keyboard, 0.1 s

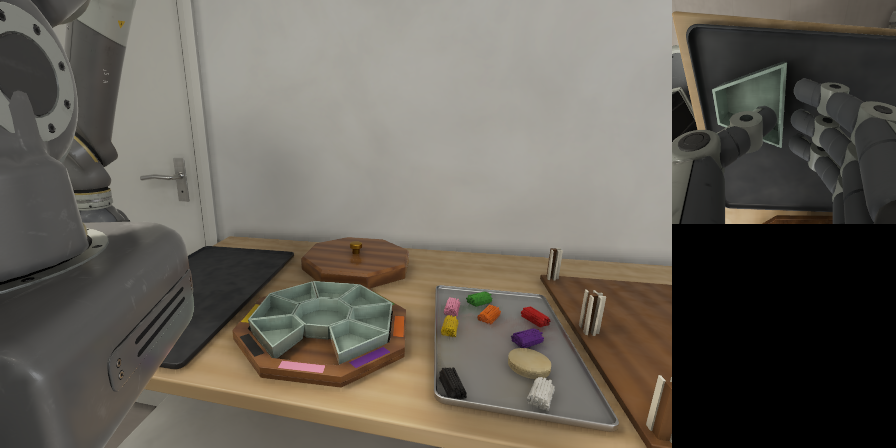R -431 315 639, 0 100 0, 24 0 97, 13, tips 0 -19 176, 30 18 178, 0 17 178, -30 17 178. Base. Camera 1193, -1 27 96, 100 2 0

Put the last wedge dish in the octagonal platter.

> f5 x7 thumb 0 2 0 index 0 -3 0 middle 0 -2 0 ring 0 -2 0
